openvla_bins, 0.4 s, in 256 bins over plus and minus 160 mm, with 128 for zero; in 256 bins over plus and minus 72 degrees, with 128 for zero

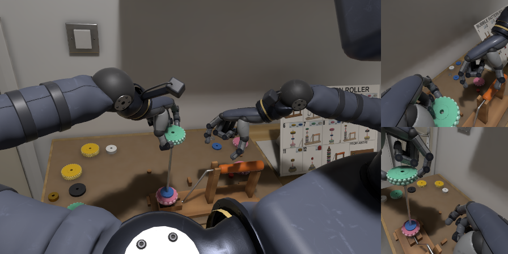R 77 53 730, -39 89 22, -75 -45 48, 45, tips 15 6 121, 15 88 122, 6 44 74, -10 40 66, -21 39 59. L -36 23 652, 30 77 56, -19 62 -76, 34, tips 15 -13 112, 15 -80 113, 6 -45 63, -10 -42 56, -22 -42 51. Base. Camera 670, 11 -81 -58

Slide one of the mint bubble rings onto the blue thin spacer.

128 128 128 128 128 128 119 128 128 128 128 128 128 128 128 128 128 128 128 128 128 128 126 140 136 128 128 128 51 129 128 129 129 128 127 128 128 128 128 127 128 128 128 128 128 128 128
